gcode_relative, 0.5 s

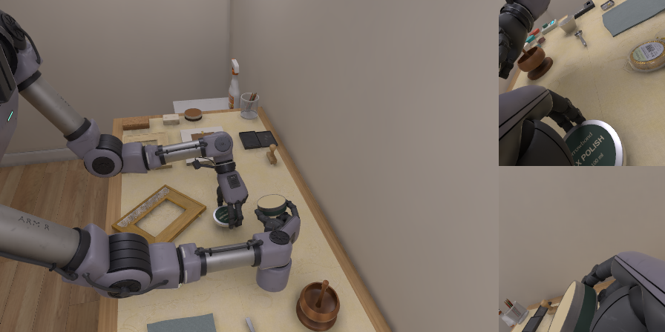R 624 27 897, -17 96 -20, 98 16 -6, 49, tips 15 4 125, 24 91 126, 5 45 63, -12 43 56, -28 40 51. L 519 135 789, -6 0 -100, -26 96 2, 78, tips 15 -1 125, 25 -94 126, 5 -94 125, -12 -43 55, -28 -40 51. Base. Camera 351 -598 1585, 23 75 -62, 96 -26 5

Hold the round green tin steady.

T1 G91 G1 X0.0 Y0.0 Z0.0 A0.0 B0.0 C0.0 S34.0
T2 G91 G1 X0.2 Y0.6 Z-22.6 A0.2 B-0.4 C0.0 S63.3
